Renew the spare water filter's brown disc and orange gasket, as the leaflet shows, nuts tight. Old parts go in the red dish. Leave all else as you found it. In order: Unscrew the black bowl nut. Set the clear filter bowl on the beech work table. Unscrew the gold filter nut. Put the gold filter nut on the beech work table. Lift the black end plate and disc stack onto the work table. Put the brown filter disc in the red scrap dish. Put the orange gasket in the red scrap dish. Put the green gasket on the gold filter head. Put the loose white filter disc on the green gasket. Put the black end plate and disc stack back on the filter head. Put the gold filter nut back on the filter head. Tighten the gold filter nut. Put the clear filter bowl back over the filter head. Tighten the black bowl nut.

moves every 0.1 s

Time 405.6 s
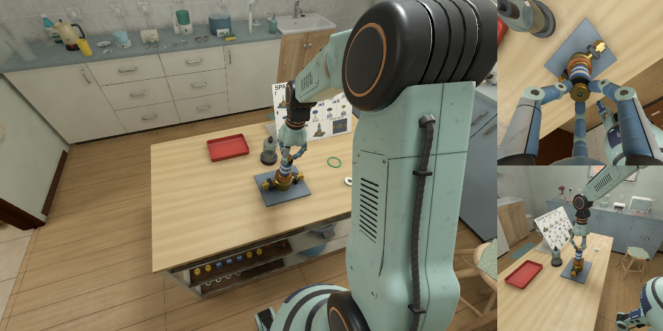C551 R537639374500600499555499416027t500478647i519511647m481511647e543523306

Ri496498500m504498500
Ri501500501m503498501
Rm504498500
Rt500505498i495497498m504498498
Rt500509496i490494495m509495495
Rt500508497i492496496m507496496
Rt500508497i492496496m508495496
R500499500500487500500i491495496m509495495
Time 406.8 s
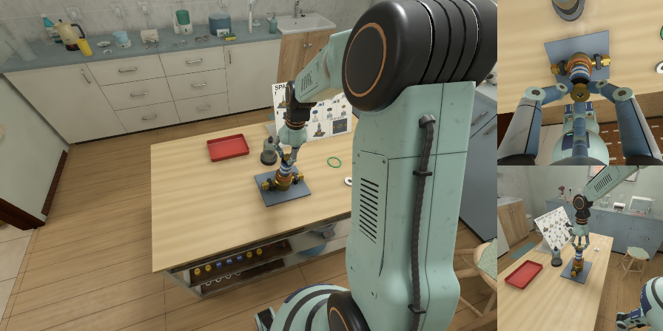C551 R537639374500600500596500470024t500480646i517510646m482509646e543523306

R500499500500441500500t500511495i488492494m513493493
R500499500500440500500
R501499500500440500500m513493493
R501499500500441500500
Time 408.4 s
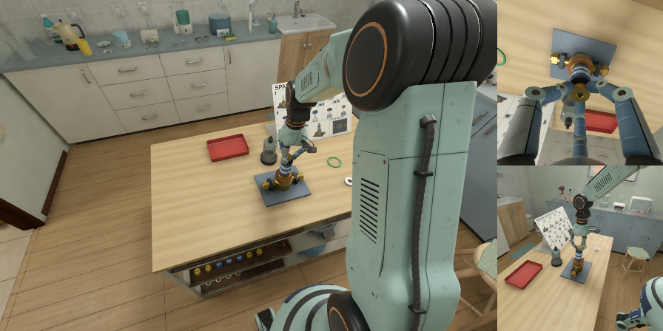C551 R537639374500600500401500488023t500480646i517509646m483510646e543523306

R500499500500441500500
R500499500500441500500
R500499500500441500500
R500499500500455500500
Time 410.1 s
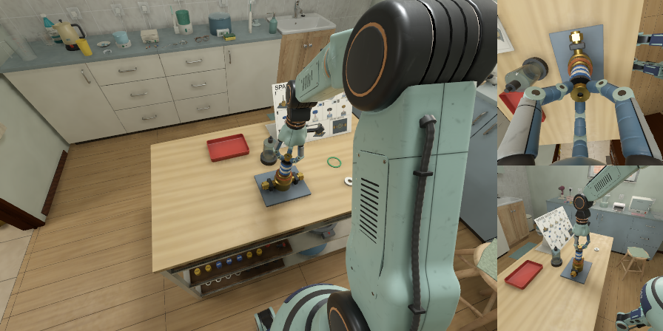C551 R537639374500600500463499407024t500480647i518509646m483510646e543523306

R500499500500509500500t500497500i503502500m497501500
R500499499500528500500t500495500i504502500m496502500
R500500499500548500500t500494500i505503500m495503500
R500500500500557500500t500496500
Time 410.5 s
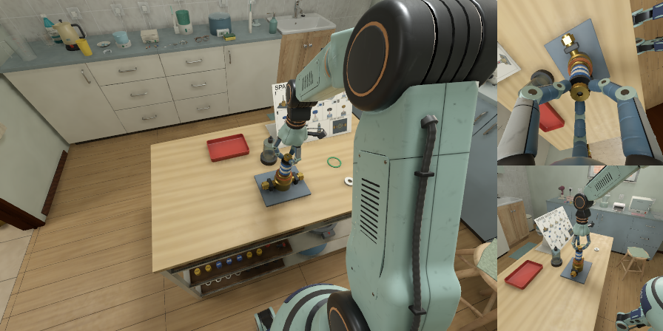C551 R537639374500600500429500429033t500475647i522512647m479512646e543523306

R500500500500558500500i502502500
R500500500500558500500
R500500500500559500500
R500500500500558500500
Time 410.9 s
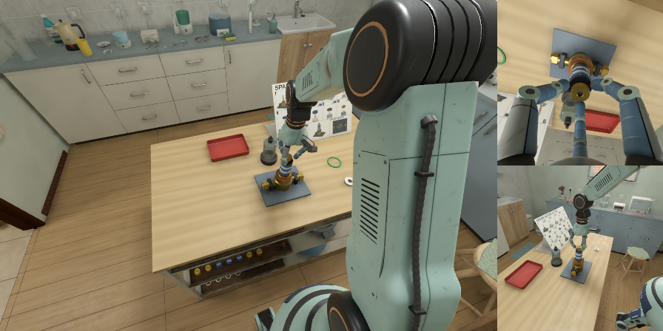C551 R537639374500600500400500509038t500473647i524514647m476514646e543523306

R500500500500559500500
R500500500500557500500
R500500500500558500500
R500500500501558500500
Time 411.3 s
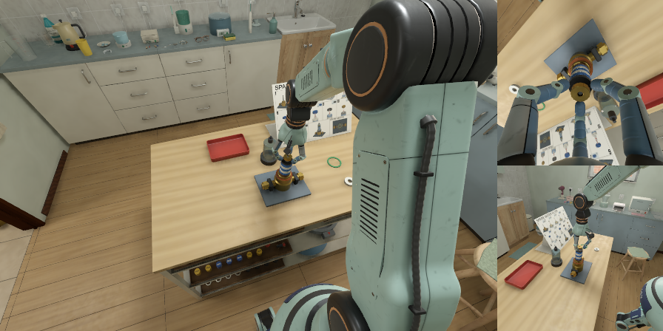C551 R537639374500600499444501583038t500473647i524514647m476514647e543523306

R500500500501558500500
R500500500500558501500
R500500500500559501500
R500500500500558500500
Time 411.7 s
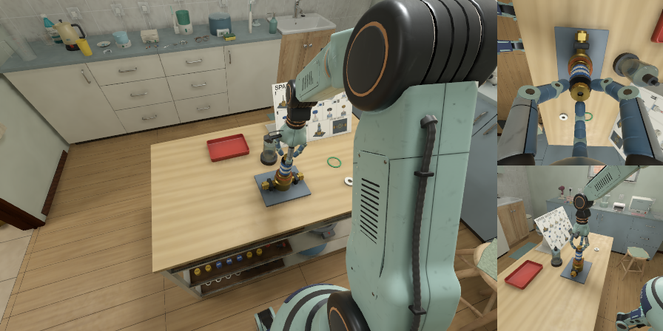C551 R537639374500600500528500596038t500473647i524514647m476514647e543523306

R500500500500558500500
R500500500500559500500
R500500500501558500500
R500500500501558500500
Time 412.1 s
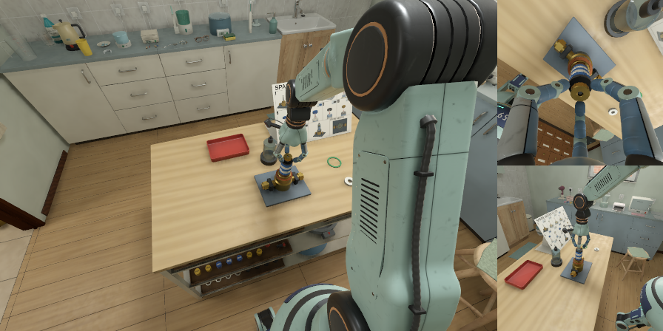C551 R537639374500600500592500540038t500473647i524514647m476514647e543523306

R500500500500559500500
R500500500500559500500
R500500500500558500500
R500500500500558500500
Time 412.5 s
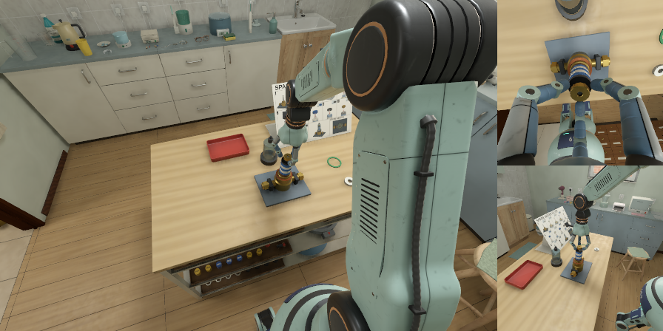C551 R537639374500600499589500454038t500473647i524514647m476514647e543523306

R500500500501554500500
R500500500501534500500
R500500500500513500500
hold
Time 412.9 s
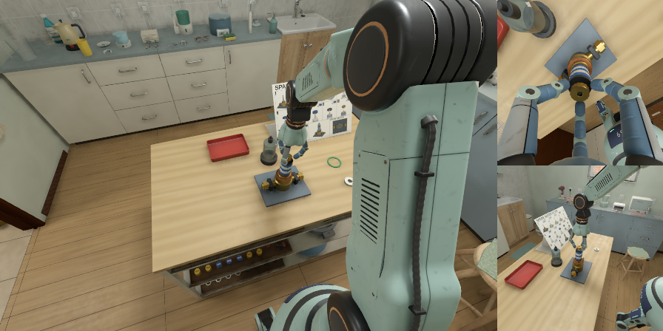C551 R537639374500600500554500416038t500473647i524514647m476514647e543523306

hold
hold
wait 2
R500501500
hold
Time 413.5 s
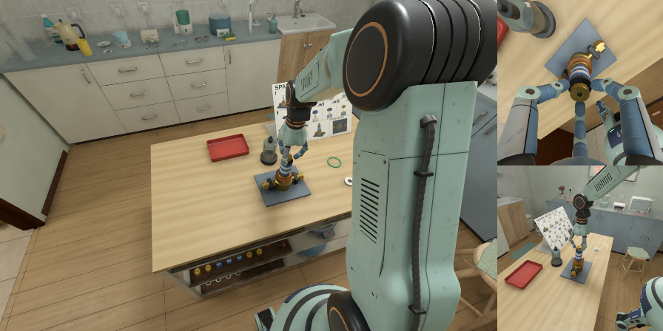C551 R537639374500600500555500416038t500473647i524514647m476514647e543523306

hold
hold
Rt500511500i490494500m510494500
Rt500503499i496498499m504498499
Rt500504500i497498500m503498500
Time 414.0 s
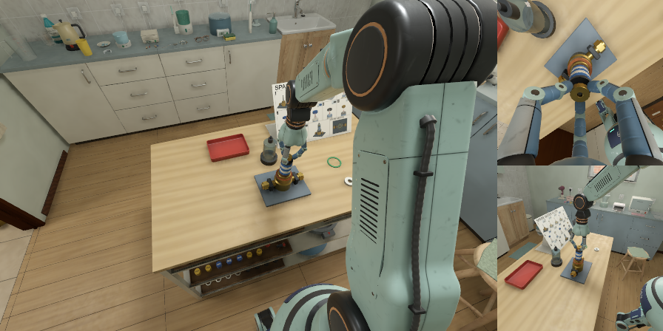C551 R537639374500600500555500416028t500478647i518511646m481511647e543523306

Rt500501500i497498500m501499500
Rt500506499i494497498m506497498
Rt500506498i493496497m508496497
R500500500500487500500t500506498i493496497m508496497
R500500500500463500500t500507497i492495496m509495496
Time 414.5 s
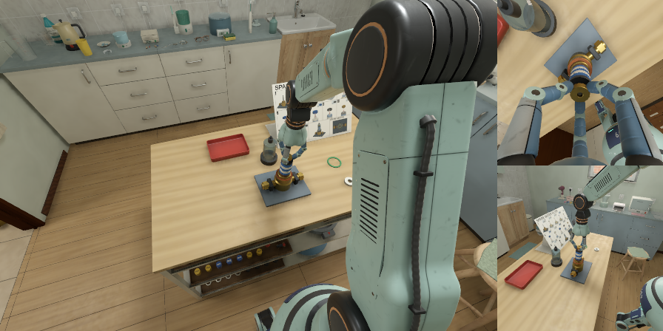C551 R537639374500600500561500420025t500479647i517510646m482510646e543523306

R500499500500446500500t500508497i491494496m510495496
R500499500500441500500i491493495m511495495
R500499500500441500500t500509496i489493494m512495494
R500499500500441500500t500510496i488492494m513494494
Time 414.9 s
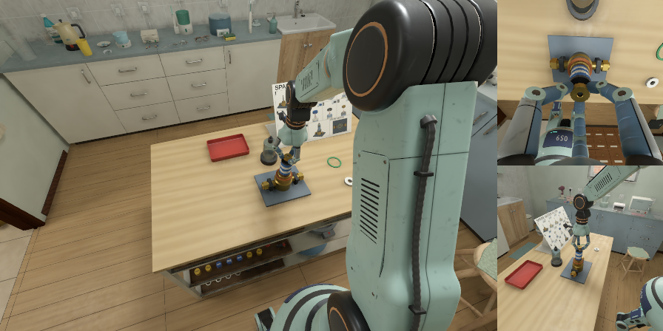C551 R537639374500600500600500492024t500480646i517510646m482509646e543523306

R500499500500440500500t500510495i487491493m514494493
R501499500500441500500
R501499500500441500500
R500499500500441499500
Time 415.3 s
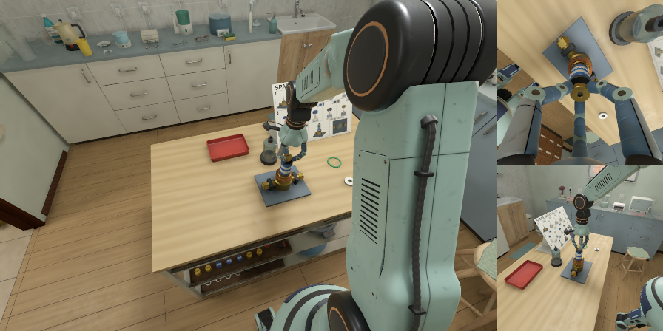C551 R537639374500600500569500572023t500480646i517510646m483509646e543523306

R500499500500440499500
R500499500499441500500
R500499500499441500500
R500499500500441500500
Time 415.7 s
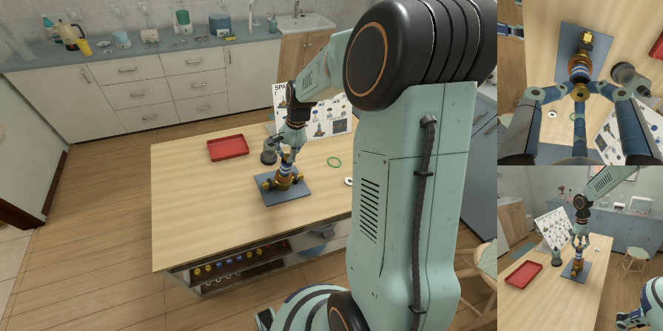C551 R537639374500600500487500599023t500480646i517510646m483509646e543523306

R500499500500440500500
R500499500500440499500
R500499500500441499500
R500499500500441500500
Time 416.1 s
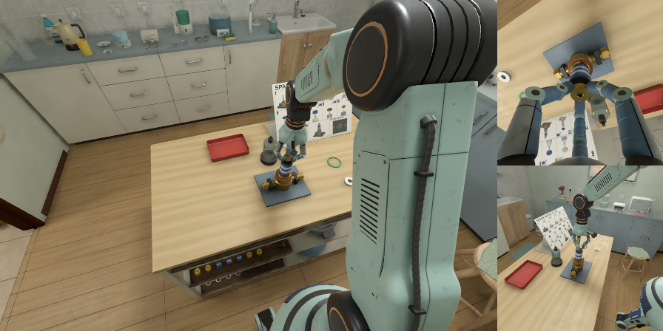C551 R537639374500600500415500553023t500480646i517510646m483509646e543523306

R500499500499440500500
R500499500500441500500
R500499500500440500500
R500499500500441499500
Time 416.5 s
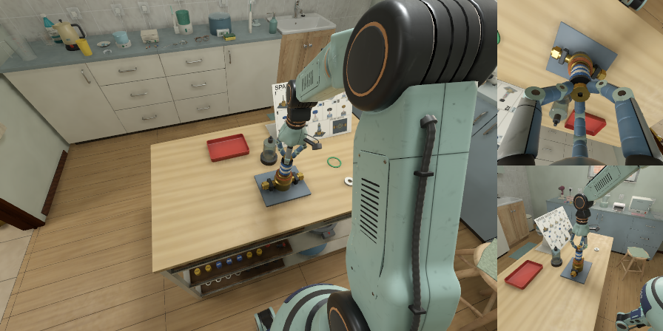C551 R537639374500600500406499466023t500480646i517510646m483509646e543523306

R500499500500441499500
R501499500500442500500
R501499500500455500500t500510496m514495494
R500499500500477500500
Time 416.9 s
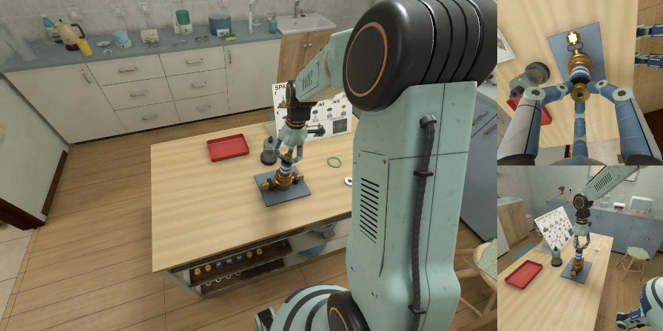C551 R537639374500600499459500409023t500480646i517510646m482510646e543523306

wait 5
R501498500
hold
hold
Rt500507497i491492495m511496495
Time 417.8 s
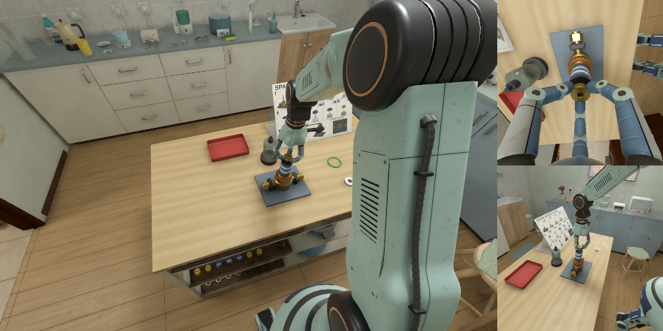C551 R537639374500600499464499407023t500481646i517510646m483510646e543523306

R500499500500502500500t500502499i497497498m504499498
R500499500500504500500t500499500i501501500m499500500
R501499499500510500500t500497500i502502500m497501500
R501499499500528500500t500495500i504503500m496502500
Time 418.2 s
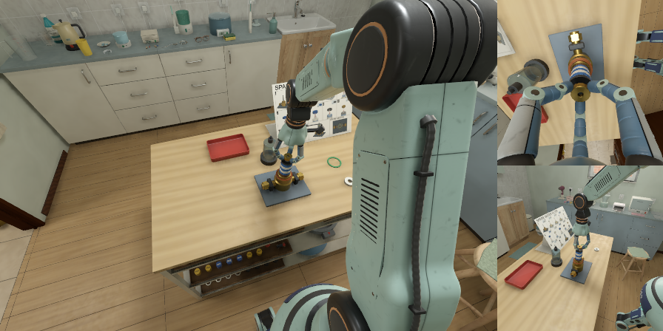C551 R537639374500600500457500410027t500479646i518511647m481511647e543523306

R500500500500547500500t500494500i505503500m495503500
R500500500500556500500
R500500500500559500500m498501500
R500500500500559500500i501500500
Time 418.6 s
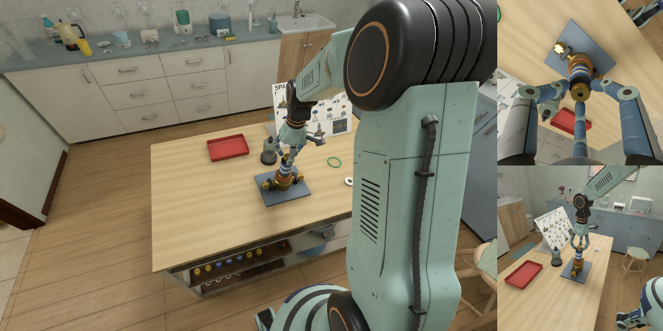C551 R537638374500600499406500466038t500473646i523514647m476514647e543523306

R500500500500559500500
R500500500500559500500
R500500500500558500500
R500500500500559500500
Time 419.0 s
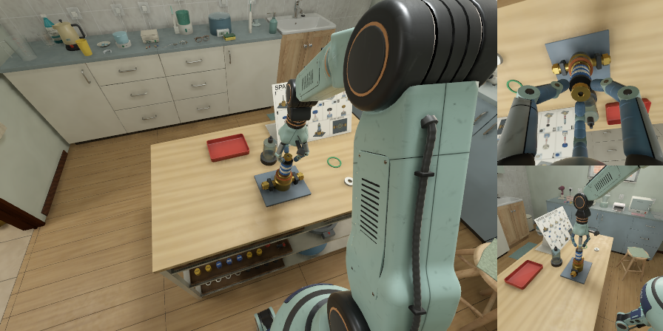C551 R537639374500600499414500551038t500473646i523514647m476513646e543523306

R500500500501558500500
R500500500501557500500
R500500500500558500500
R500500500500558501500
